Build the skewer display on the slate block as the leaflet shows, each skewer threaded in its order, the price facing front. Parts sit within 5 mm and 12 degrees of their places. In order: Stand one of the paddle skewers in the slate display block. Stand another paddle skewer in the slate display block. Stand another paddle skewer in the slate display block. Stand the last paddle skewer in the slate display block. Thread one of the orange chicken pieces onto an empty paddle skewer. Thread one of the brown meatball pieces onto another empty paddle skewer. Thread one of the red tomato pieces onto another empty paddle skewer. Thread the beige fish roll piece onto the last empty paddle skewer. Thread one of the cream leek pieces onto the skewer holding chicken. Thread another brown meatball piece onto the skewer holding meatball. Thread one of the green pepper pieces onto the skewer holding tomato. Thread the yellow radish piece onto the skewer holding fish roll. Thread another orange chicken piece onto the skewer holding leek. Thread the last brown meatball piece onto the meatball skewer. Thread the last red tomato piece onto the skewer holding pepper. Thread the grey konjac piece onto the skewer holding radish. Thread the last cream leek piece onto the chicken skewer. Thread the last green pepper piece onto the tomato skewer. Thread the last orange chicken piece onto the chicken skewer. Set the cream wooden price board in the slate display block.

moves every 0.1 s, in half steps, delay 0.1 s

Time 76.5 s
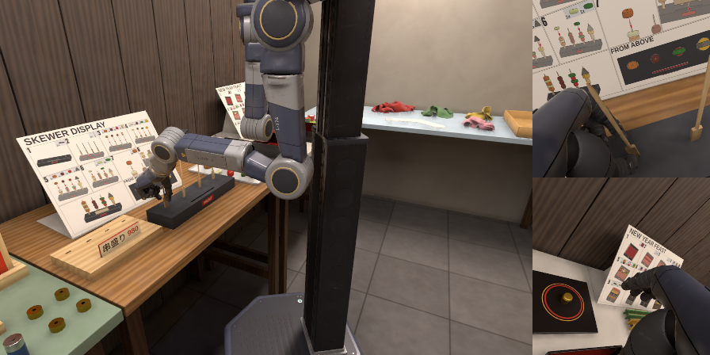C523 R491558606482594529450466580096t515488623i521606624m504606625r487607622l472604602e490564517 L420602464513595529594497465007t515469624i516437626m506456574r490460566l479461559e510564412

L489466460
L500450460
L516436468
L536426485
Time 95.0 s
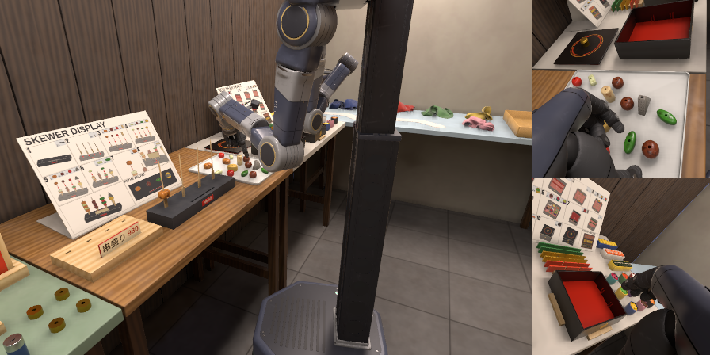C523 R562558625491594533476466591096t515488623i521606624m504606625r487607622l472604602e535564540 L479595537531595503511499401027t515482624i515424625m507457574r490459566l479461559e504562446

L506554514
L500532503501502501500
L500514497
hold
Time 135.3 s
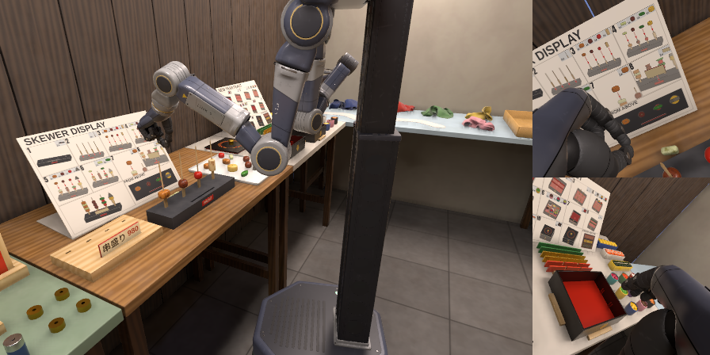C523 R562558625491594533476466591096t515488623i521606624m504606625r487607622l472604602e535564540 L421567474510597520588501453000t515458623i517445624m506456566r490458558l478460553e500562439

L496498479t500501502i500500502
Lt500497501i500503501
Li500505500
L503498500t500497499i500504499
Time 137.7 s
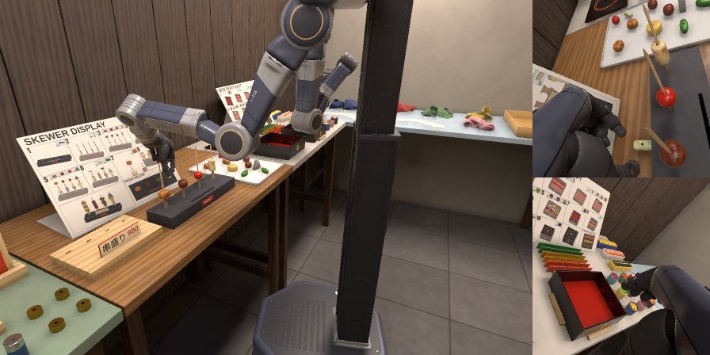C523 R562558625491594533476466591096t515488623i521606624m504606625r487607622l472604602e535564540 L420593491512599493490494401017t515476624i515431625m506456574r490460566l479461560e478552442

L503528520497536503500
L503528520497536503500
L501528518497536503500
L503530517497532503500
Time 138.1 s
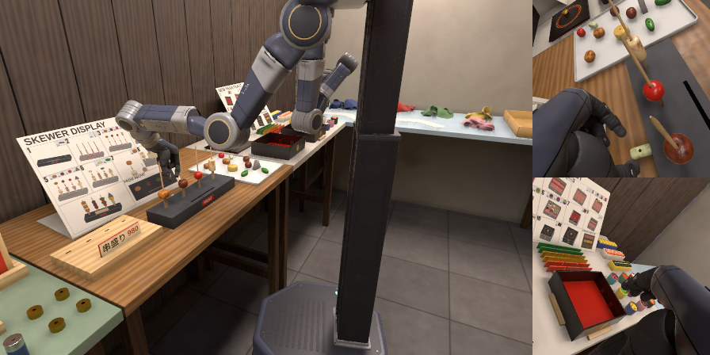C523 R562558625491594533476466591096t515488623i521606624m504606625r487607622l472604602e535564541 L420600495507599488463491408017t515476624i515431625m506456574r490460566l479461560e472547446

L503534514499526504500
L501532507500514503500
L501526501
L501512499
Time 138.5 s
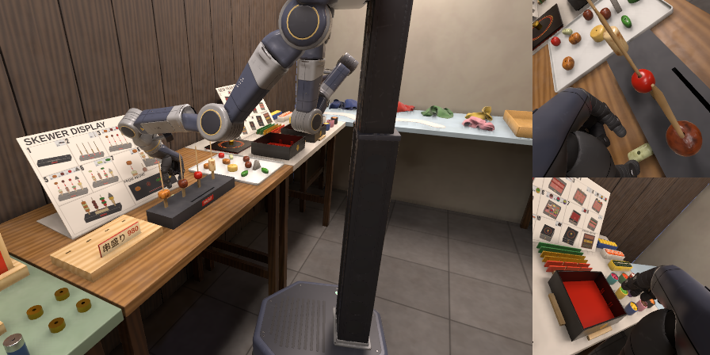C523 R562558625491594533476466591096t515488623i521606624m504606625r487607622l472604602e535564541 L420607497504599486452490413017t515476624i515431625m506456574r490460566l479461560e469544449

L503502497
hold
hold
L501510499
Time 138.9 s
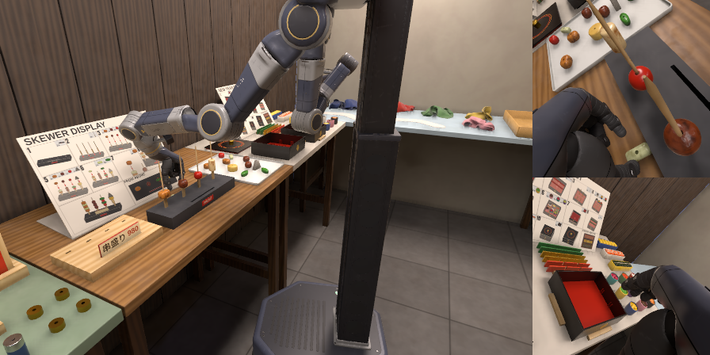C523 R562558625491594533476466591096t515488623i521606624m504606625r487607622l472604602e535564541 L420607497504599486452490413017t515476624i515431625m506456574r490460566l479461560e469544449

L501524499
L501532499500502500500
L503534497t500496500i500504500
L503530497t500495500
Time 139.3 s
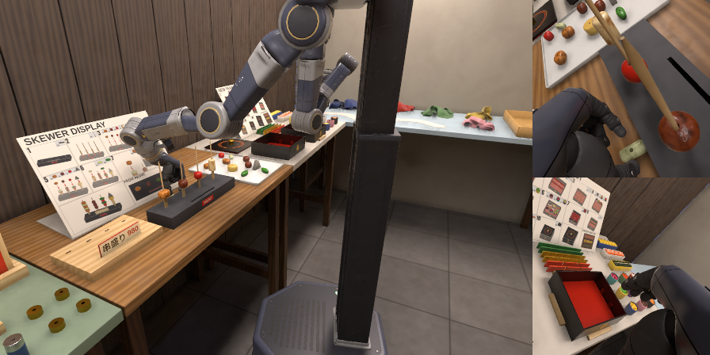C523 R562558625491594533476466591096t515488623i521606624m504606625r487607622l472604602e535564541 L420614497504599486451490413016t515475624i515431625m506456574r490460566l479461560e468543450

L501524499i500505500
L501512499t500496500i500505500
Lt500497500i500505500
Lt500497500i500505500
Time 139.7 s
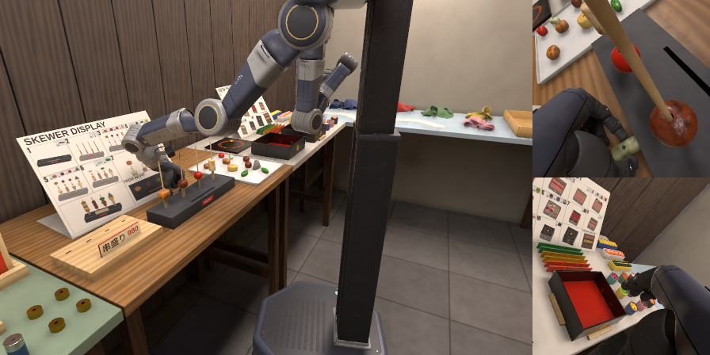C523 R562558625491594533476466591096t515488623i521606624m504606625r487607622l472604602e535564541 L420617497504599486452490413008t515470624i515438626m506456574r490460566l479461560e467542451

Lt500497500i501505500
Lt500501500i500501500
Lt500496499i501505498r500500499l500500499
Lt500492498i501508497m500500497r500500497l500500497
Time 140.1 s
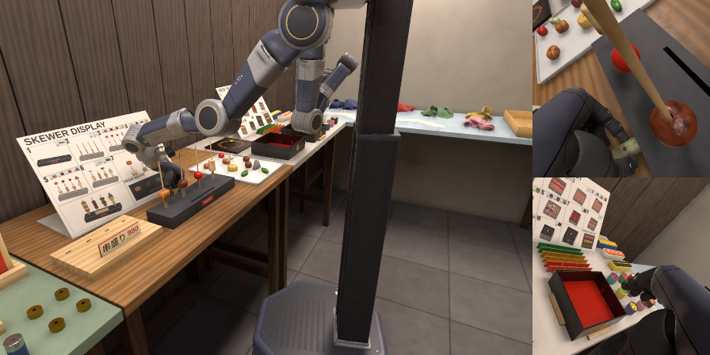C523 R562558625491594533476466591096t515488623i521606624m504606625r487607622l472604602e535564541 L420617497504599486452490413006t515469624i516440626m506456574r490460566l479461560e467542451

Lt501488497i502510497l501500497
Li501509497m500500497r500500497
Lt501488497i501510497m500500497r500500497l501499498
Lt501489497m500500497l500500498
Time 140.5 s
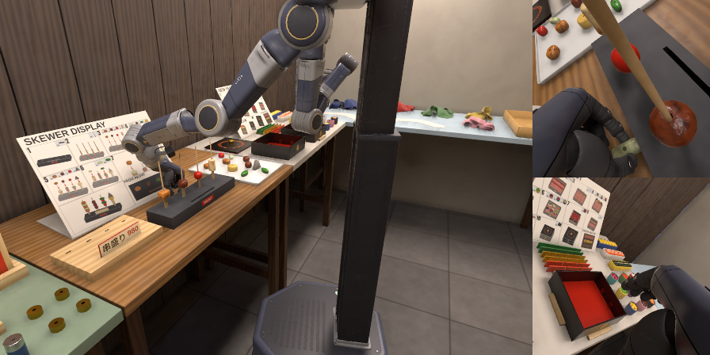C523 R562558625491594533476466591096t515488623i521606624m504606625r487607622l472604602e535564541 L420617497504599486452490413004t515468624i516441625m507456571r490460563l479460557e467542451

Lm500500497r500500497l500500498
L501498499m500500497l500500498
L501488499m500500497r500499497l500499498
L501474499
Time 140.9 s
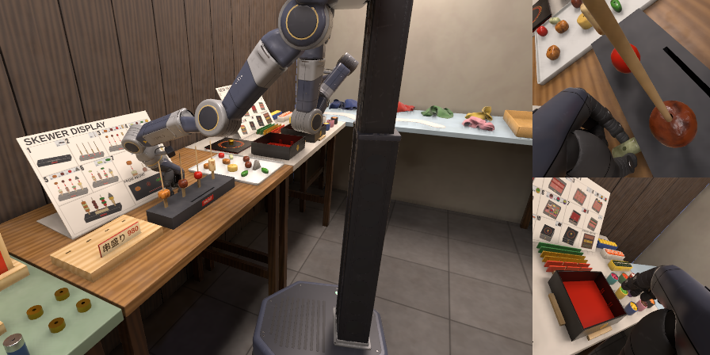C523 R562558625491594533476466591096t515488623i521606624m504606625r487607622l472604602e535564541 L420617497504599486452490413004t515468624i516441625m507456567r490460559l479460554e467542451

L503458497500494500500m500500497r500499498l500499498
L501446496500486500500
L500446492500476500500
L499450487500468500500m500499499r500499499l500499499
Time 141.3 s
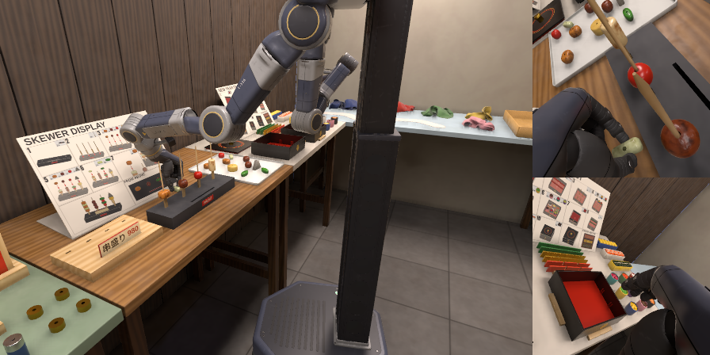C523 R562558625491594533476466591096t515488623i521606624m504606625r487607622l472604602e535564541 L420606496505599487461490409004t515468624i516441625m507456564r490459557l478459552e471547447

L500454483500466500500
L500456480500464500500
L500456480501464499500t502489497r499499499
L499456479499466499500
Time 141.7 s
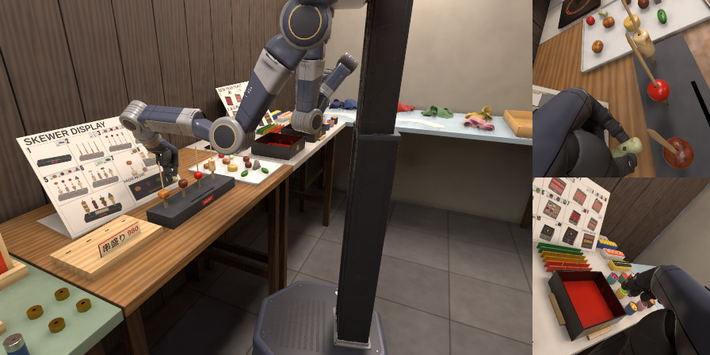C523 R562558625491594533476466591096t515488623i521606624m504606625r487607622l472604602e535564541 L420596492509599489487490401005t515468624i516441625m507455563r490458556l478458551e478552443

L499456479499466499500
L500458477500464500500
L499458476500464500500
L499458476500466500500
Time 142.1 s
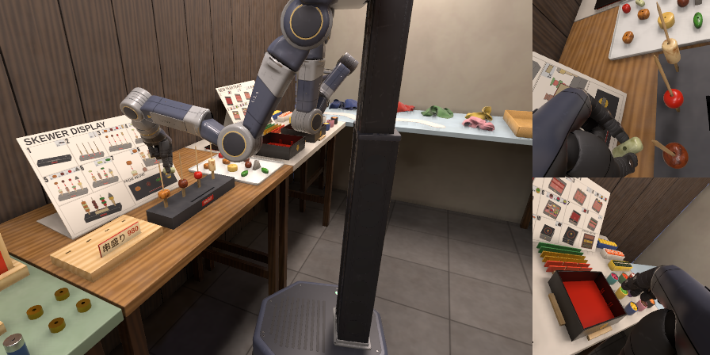C523 R562558625491594533476466591096t515488623i521606624m504606625r487607622l472604602e535564540 L420588488511599491510490401005t516468624i516441625m507455563r489457556l478458551e481554441

L499460473500466500500
L500462472500466500500
L500462472500466500500
L499462470500466500500
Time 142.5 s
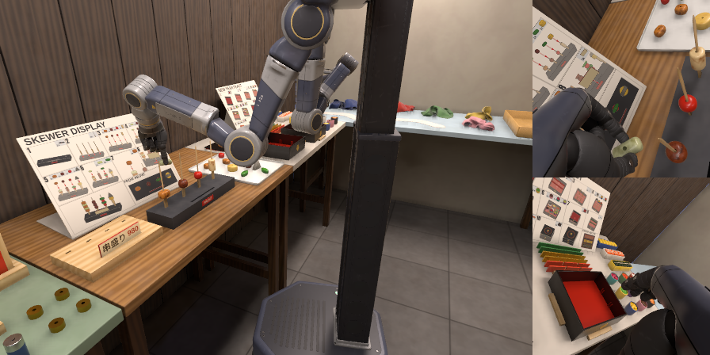C523 R562558625491594533476466591096t515488623i521606624m504606625r487607622l472604602e535564540 L419578482513599495539490408005t516468624i516441625m507455563r489457556l478458551e486556439

L499464467500464500500
L499468465499464499500
L500472463499466499500
L500474460500466500500
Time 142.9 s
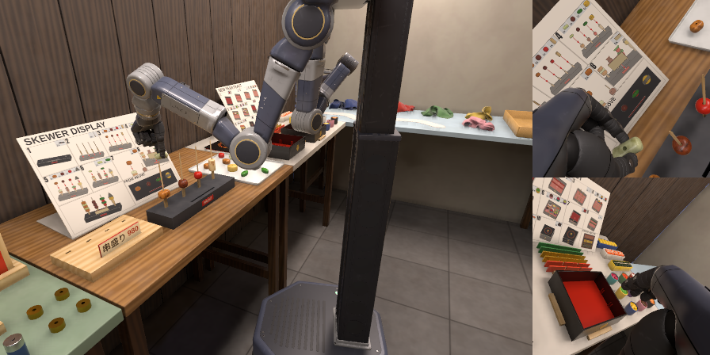C523 R562558625491594533476466591096t515488623i521606624m504606625r487607622l472604602e535564540 L419571475515599498562490422005t516468624i516441625m507455563r489457556l478458551e488558439

L499478456500466500500
L499482453500466500500
L500486452500466500500
L500490452500466500500
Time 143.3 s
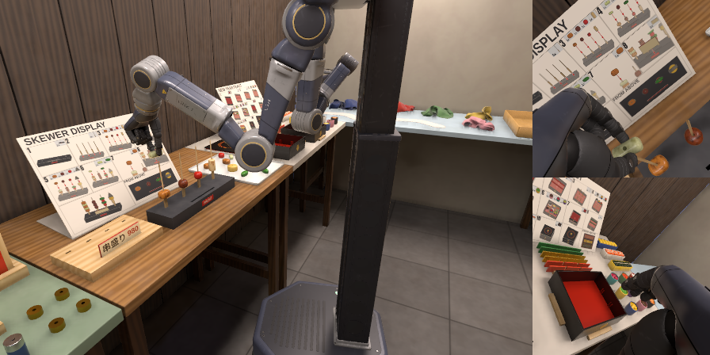C523 R562558625491594533476466591096t515488623i521606624m504606625r487607622l472604602e535564540 L418567465514599503580490441005t516468624i516441625m507455563r489457556l478458551e491559438

L500492460500472500500
L500494472500482500500
L500496486499492499500
hold
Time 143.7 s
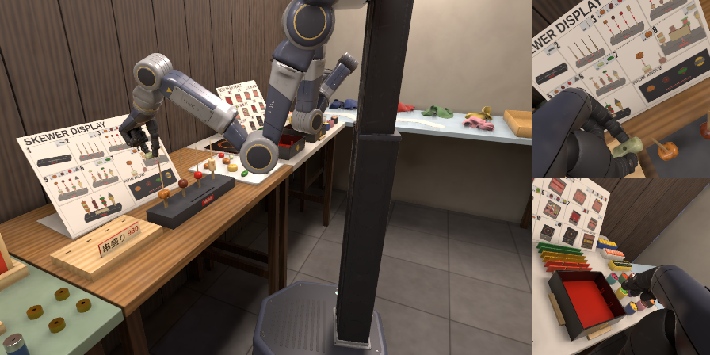C523 R562558625491594533476466591096t515488623i521606624m504606625r487607622l472604602e535564540 L418566459514599505588490454005t516468624i516441625m507455563r489457556l478458551e493559437

L501500499499500501500
hold
hold
L503500503
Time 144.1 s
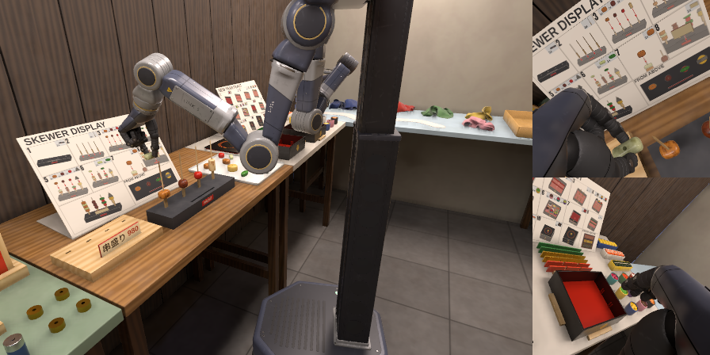C523 R562558625491594533476466591096t515488623i521606624m504606625r487607622l472604602e535564540 L418566459514599504588490454005t516468624i516441625m507455563r489457556l478458551e493559437

L503500509
L505502517
L507504521
L508504523501502499500
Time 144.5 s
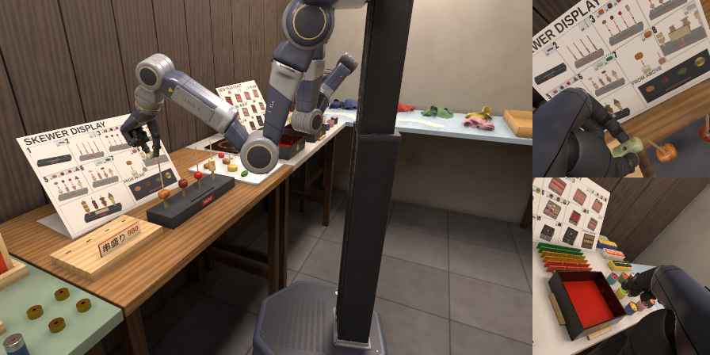C523 R562558625491594533476466591096t515488623i521606624m504606625r487607622l472604602e535564540 L418567462514599504588490454005t516468624i516441625m507455563r489457556l478458551e493560437

L508504523
L505504517
L504502510501500501500
L504504504
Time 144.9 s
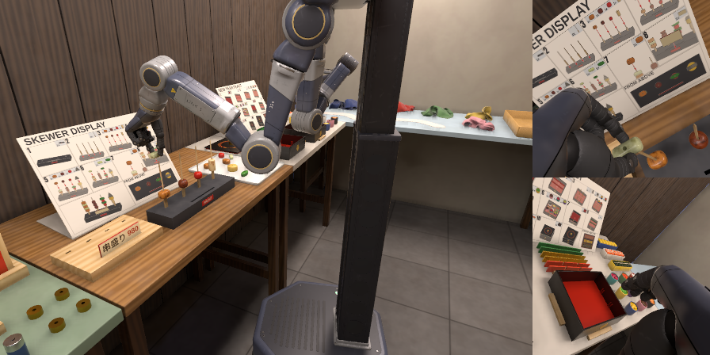C523 R562558625491594533476466591096t515488623i521606624m504606625r487607622l472604602e535564540 L419568466514599505588490453005t516468624i516441625m507455563r489457556l478458551e495560438

L503506500
L501508499
L501510499
L501512499
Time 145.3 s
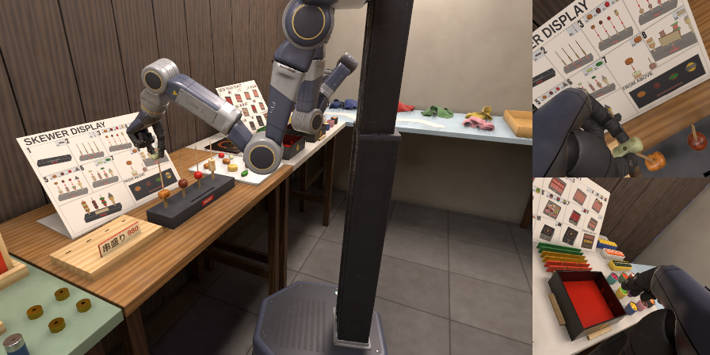C523 R562558625491594533476466591096t515488623i521606624m504606625r487607622l472604602e535564540 L419570467514599505588490453005t516468624i516441625m507455563r489457556l478458551e496560438

L501514499
L503516497
L503518497
L501518499
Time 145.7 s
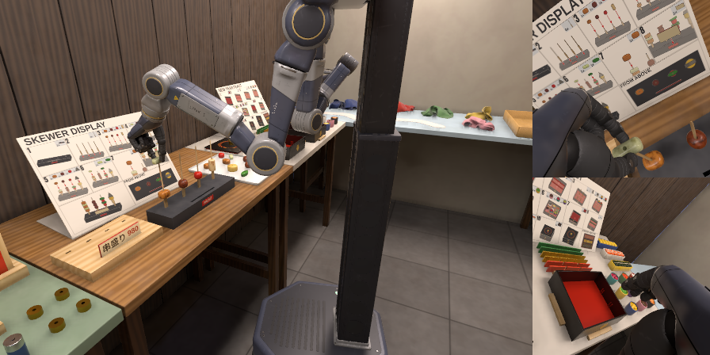C523 R562558625491594533476466591096t515488623i521606624m504606625r487607622l472604602e535564540 L420573466514599505588490453005t516468624i516441625m507455563r489457556l478458551e497561438

L504520499
L504528499
L503538497
L506548497
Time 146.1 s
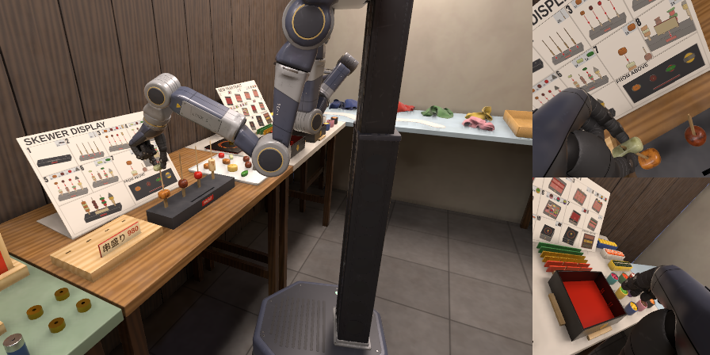C523 R562558625491594533476466591096t515488623i521606624m504606625r487607622l472604602e535564540 L420579466514599505588490453005t516468624i516441625m507455563r489457556l478458551e500562438

L506552497t500489497
L506550497
L504542496
L503532497
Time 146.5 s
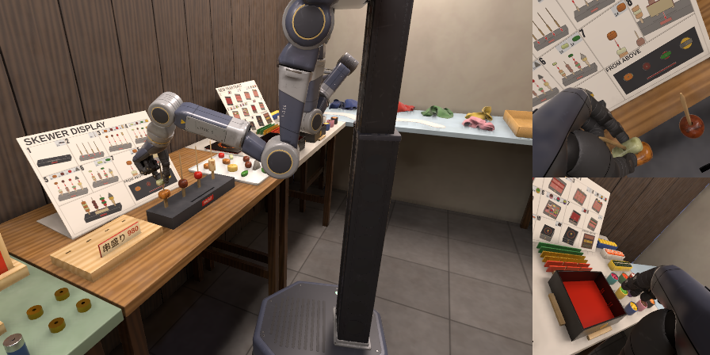C523 R562558625491594533476466591096t515488623i521606624m504606625r487607622l472604602e535564540 L421591466514599505588490453005t515468624i516441625m507455563r489457556l478458551e507563438

L504522499t501492498i501508498
L504512499t500497499i500503499
Lt500501500i500499500
L501500499t500502500i500498500
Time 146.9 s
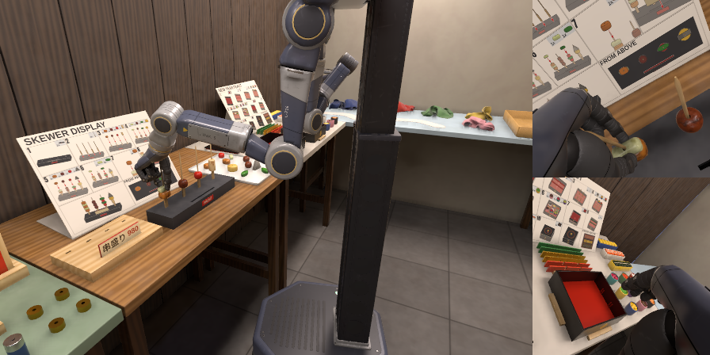C523 R562558625491594533476466591096t515488623i521606624m504606625r487607622l472604602e535564540 L421594466514599505588490453006t515468624i515440626m507455563r489457556l478458551e508563438

Lt500503500i500497500
Lt500504500i499496500
Lt500505500i499494500m500502503r500500503l501502503
Lm500502505r500501504l500501503
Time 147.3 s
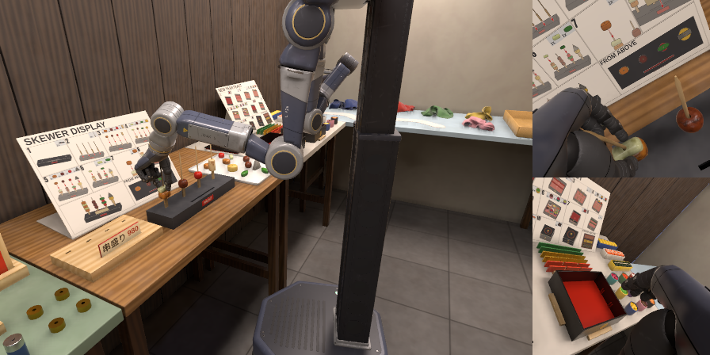C523 R562558625491594533476466591096t515488623i521606624m504606625r487607622l472604602e535564540 L421594466514599505588490453013t515473624i515435626m507456564r490458556l478458552e508563438

Lm500501508r500502507l500501504
Lr500500504
L501496499m499500504r500499504l501502504
L501484499m499500502r500500502
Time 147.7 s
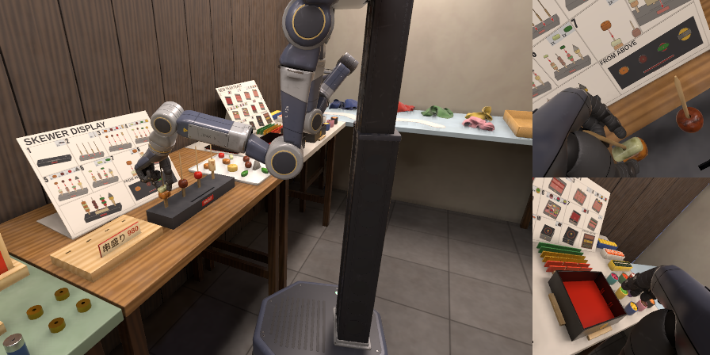C523 R562558625491594533476466591096t515488623i521606624m504606625r487607622l472604602e535564540 L421594466514599505588490453015t515475624i515432626m507457571r490458563l478460556e508563438

L500468497m500500502r500500502l501501503
L499448496r500501501
L500430494m500499502r500501501
L501412496r500501501
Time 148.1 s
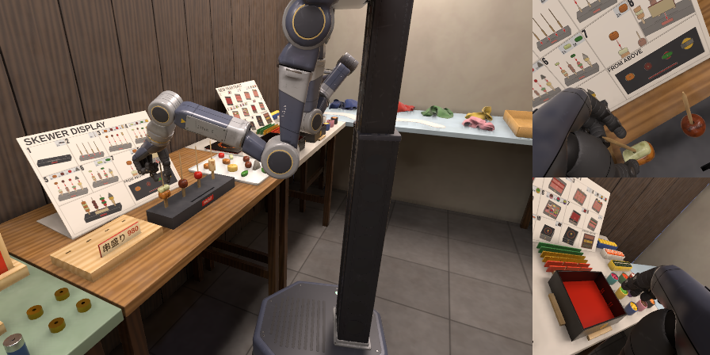C523 R562558625491594533476466591096t515488623i521606624m504606625r487607622l472604602e535564540 L420586465514599505588490453016t515475624i515432626m507457573r490459565l479461559e506563438

L503404500t500504500i500496500
L507414510501506499500t500507500i500493500
L515434527501514499500
L531458554501522499500
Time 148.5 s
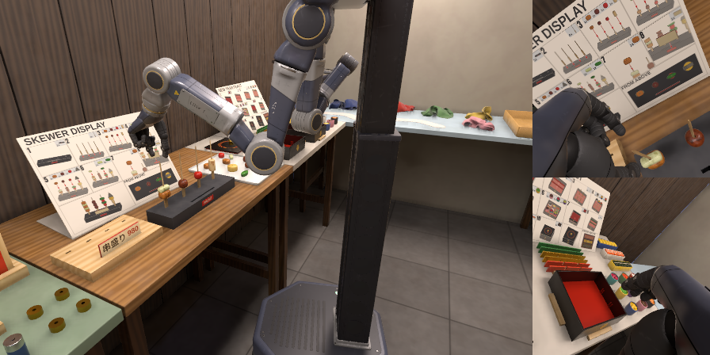C523 R562558625491594533476466591096t515488623i521606624m504606625r487607622l472604602e535564540 L422566468514599505585490449025t515480624i515426626m506456574r490460566l479461559e495560439

L543476578503524500500
L549492592503524500500
L551504595503524500500
L550510594504522499500
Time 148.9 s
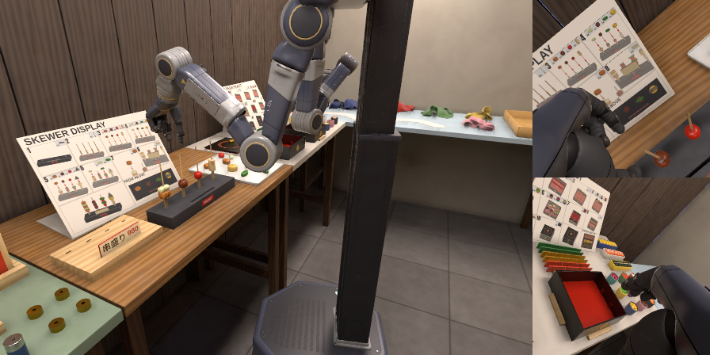C523 R562558625491594533476466591096t515488623i521606624m504606625r487607622l472604602e535564540 L432563487515599504575491434026t515482624i515425626m506456574r490460566l479461559e495560441

L550512591504522499500
L550514591503522500500
L550516591504522501500
L551520590504522501500
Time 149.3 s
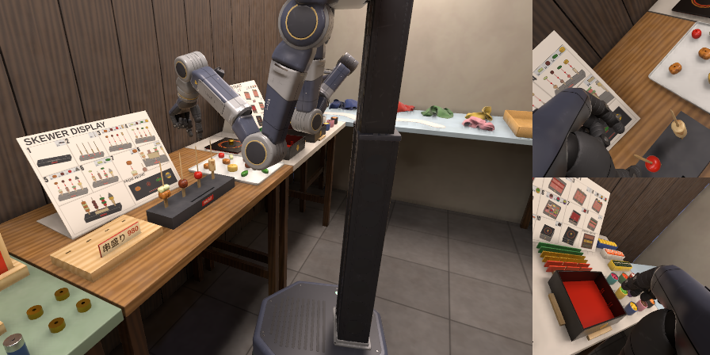C523 R562558625491594533476466591096t515488623i521606624m504606625r487607622l472604602e535564540 L441566505516599503564492424026t515482624i515425626m506456574r490460566l479461559e496560444

L553524588504522499500
L553528585504522499500
L553530585504522501500
L553532585504522501500
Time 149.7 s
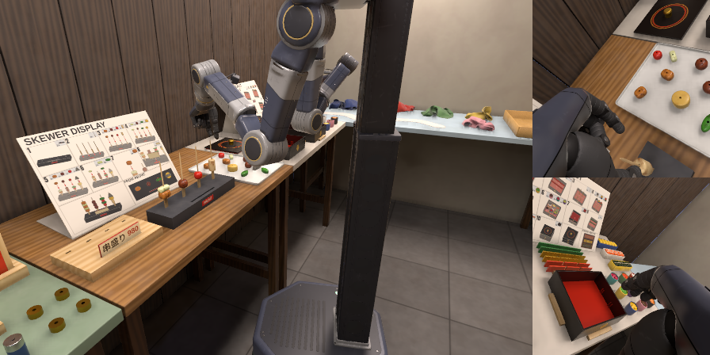C523 R562558625491594533476466591096t515488623i521606624m504606625r487607622l472604602e535564540 L453572524517599502550494414026t515482624i515425626m506456574r490460566l479461559e496560447

L551536584506524500500
L552540581506524500500
L550540580504524501500
L549542581504524501500
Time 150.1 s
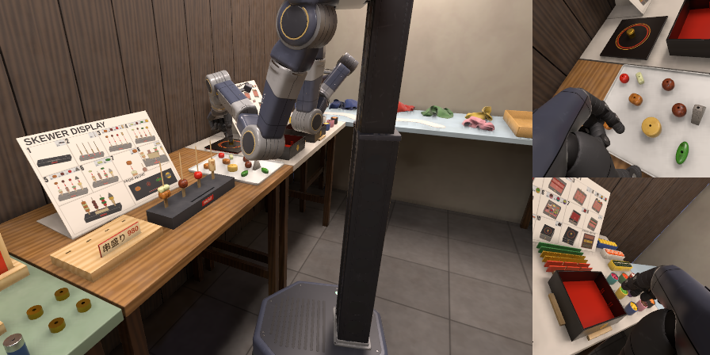C523 R562558625491594533476466591096t515488623i521606624m504606625r487607622l472604602e535564540 L464580543517599502534496406026t515482624i515425626m506456574r490460566l479461559e494558452

L549546581506524500500
L547552577506524500500
L543558570506524500500
L533566551504522501500
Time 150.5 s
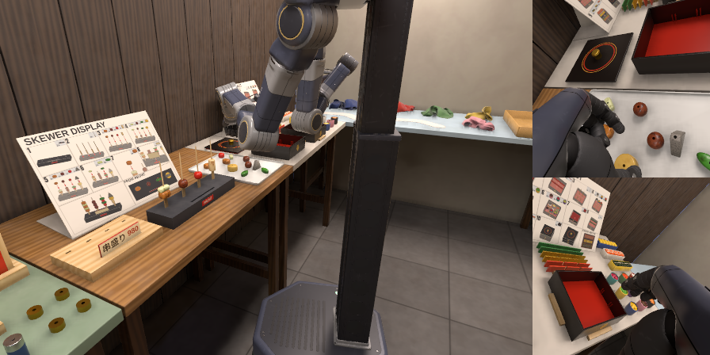C523 R562558625491594533476466591096t515488623i521606624m504606625r487607622l472604602e535564540 L474591561517598501515498401026t515482624i515425626m506456574r490460566l479461559e491555461

L522568534504518501500
L510554516503510500500
L501534501503504500500
L500516497
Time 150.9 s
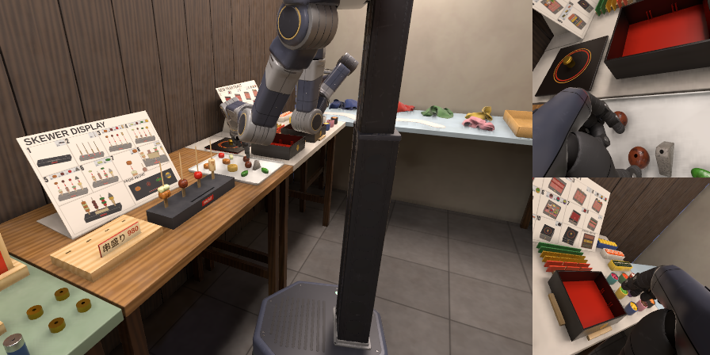C523 R562558625491594533476466591096t515488623i521606624m504606625r487607622l472604602e535564540 L478605568517598500504499400026t515482624i515425626m506456574r490460566l479461559e491552467

hold
hold
L500500497
L500512497
L500524500
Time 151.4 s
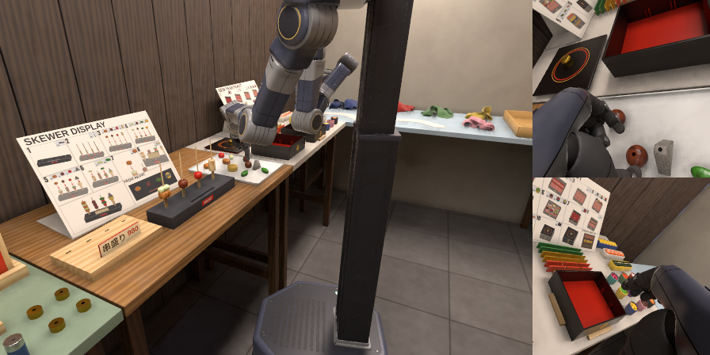C523 R562558625491594533476466591096t515488623i521606624m504606625r487607622l472604602e535564540 L478606567517598501504500400026t515482624i515425626m506456574r490460566l479461559e491552467

L501530499
L501532499t500495500i500506500
L501530499t501487500i501514500
L501524499
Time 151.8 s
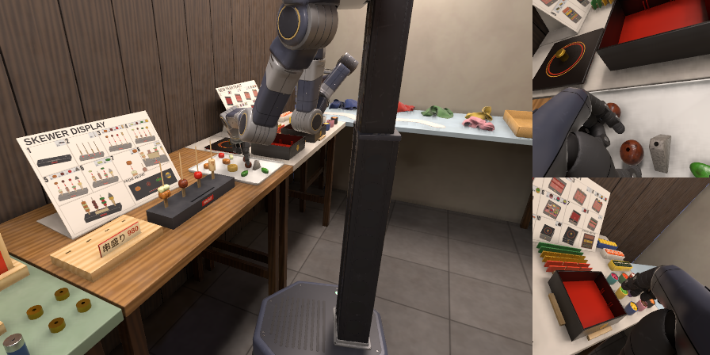C523 R562558625491594533476466591096t515488623i521606624m504606625r487607622l472604602e535564540 L478613568517598500504500400022t515479624i515428626m506456574r490460566l479461559e492552468

L501512499t500494500
Lt500499499i500505498
Lt500494498i501509497m500500498r500500499l500500499
Lt501489497i502512496m500500497r500500497l501500497
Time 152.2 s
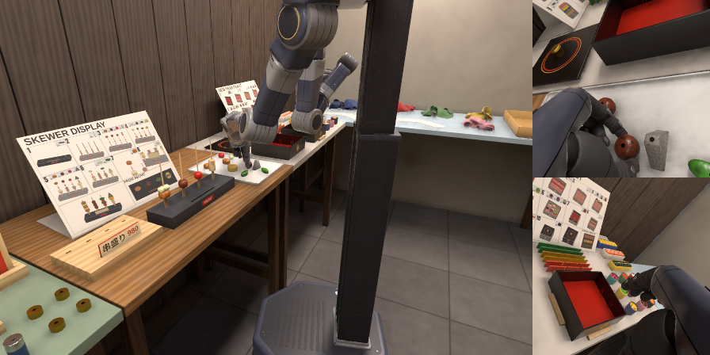C523 R562558625491594533476466591096t515488623i521606624m504606625r487607622l472604602e535564540 L478616568517598501504500400014t515474625i515435626m506456574r490460566l479461559e492552469

Lt501487497m500500497
Lt501487497i501511497m500500497r500500497l501499497
Lm500500497r500500497
Lm500500497l500500498
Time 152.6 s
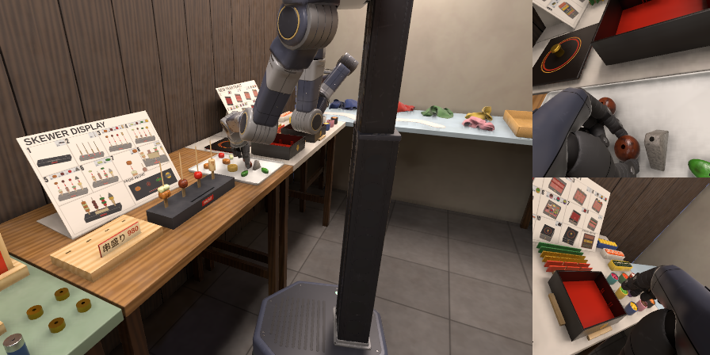C523 R562558625491594533476466591096t515488623i521606624m504606625r487607622l472604602e535564540 L478616568517598501504500400013t515474624i515436625m506456570r490460562l479460556e492552469

Lm500500497r500500497l500500498
hold
Lm500500497r500499497l500499498
hold
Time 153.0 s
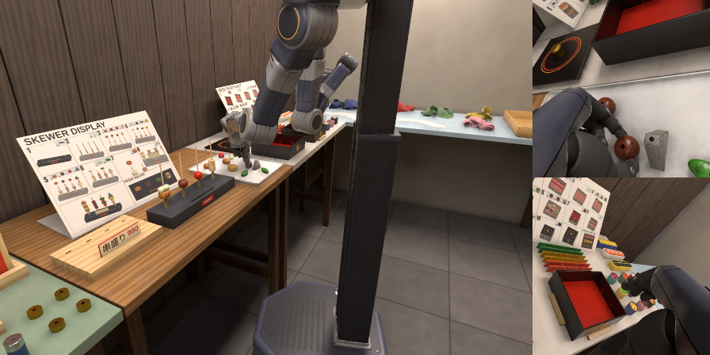C523 R562558625491594533476466591096t515488623i521606624m504606625r487607622l472604602e535564540 L478616568517598501504500400013t515474624i515436625m507456567r490460558l478460553e492552469

Lm500500497r500499498l500499498
L501486499
L500472497
L500454494500498500500m500499499r500499499l500499500
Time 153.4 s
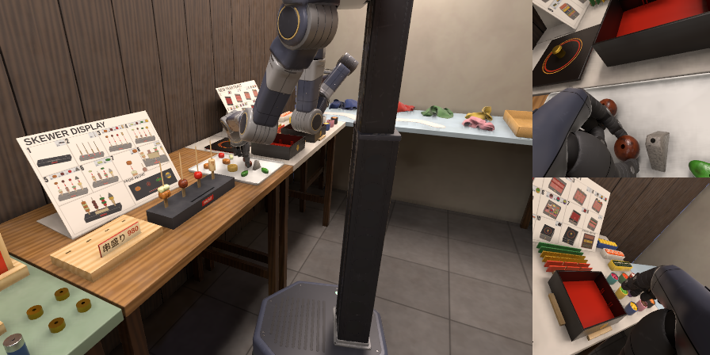C523 R562558625491594533476466591096t515488623i521606624m504606625r487607622l472604602e535564540 L478613568517599501504500400013t515474624i515436625m507456564r490459557l478459551e492552468

L497440489500496500500
L486428474500492500500
L474422456500488500500
L465424442500486500500
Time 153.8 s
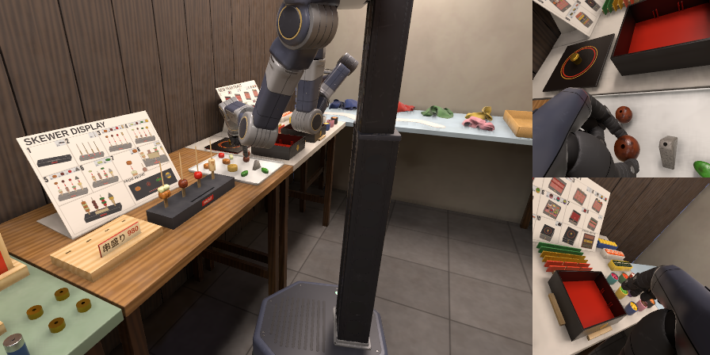C523 R562558625491594533476466591096t515488623i521606624m504606625r487607622l472604602e535564540 L475598562517599502510500401013t515474624i515436625m507455563r490458556l478458551e492554462

L458430432499486499500
L457436427499488499500
L455438426500488500500
L455438426499488499500
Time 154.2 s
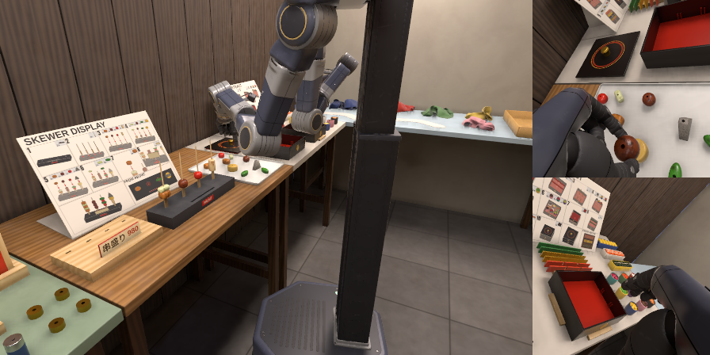C523 R562558625491594533476466591096t515488623i521606624m504606625r487607622l472604602e535564540 L465584548517599504520501402013t515474624i515436625m507455563r490458556l478458551e493558454

L453440426499488499500
L454442425499488499500
L454444422500488500500
L451450419499486501500
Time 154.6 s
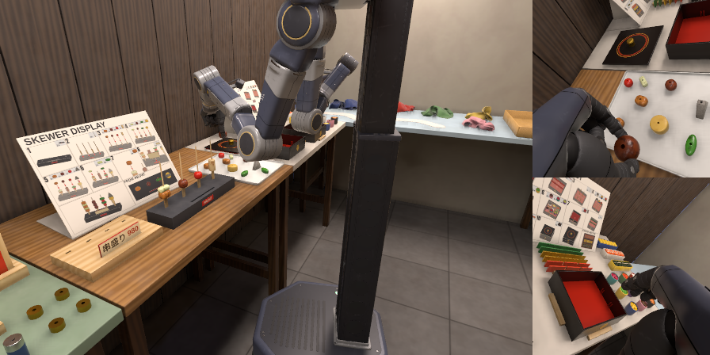C523 R562558625491594533476466591096t515488623i521606624m504606625r487607622l472604602e535564540 L455571532516598506530501405013t515474624i515436625m507455563r490458556l478458551e493558449

L450460415497486500500
L450472412499488499500
L450482409500488500500
L450492406500488500500
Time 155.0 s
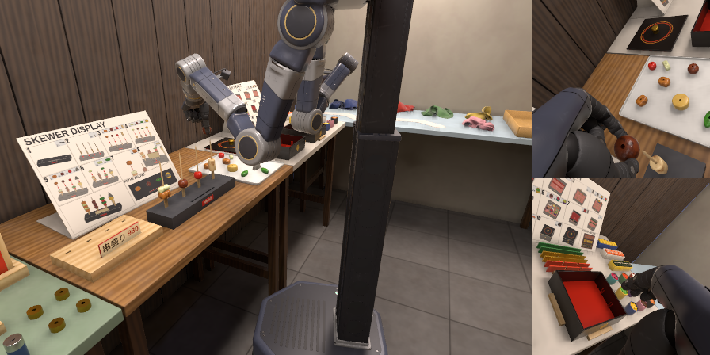C523 R562558625491594533476466591096t515488623i521606624m504606625r487607622l472604602e535564540 L443565513515599507540500408013t515474624i515436625m507455563r490458556l478458551e492559445

L450498406500488500500
L450502406499488499500
L451504408499488499500
L454504416500488500500
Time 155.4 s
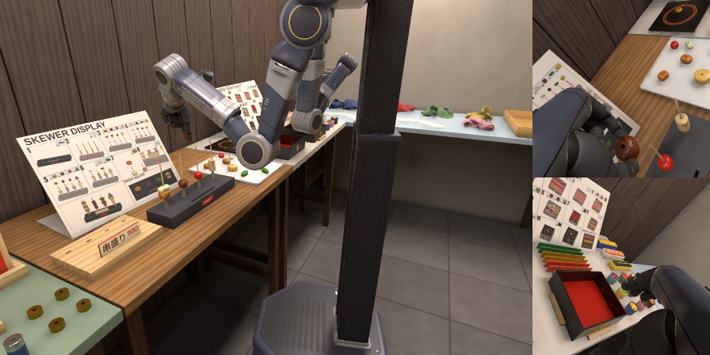C523 R562558625491594533476466591096t515488623i521606624m504606625r487607622l472604602e535564540 L433565495516598509547500412013t515474624i515436625m507455563r490458556l478458551e492559441

L460502425499490501500
L471502445499492501500
L483502466
L493500484500498500500
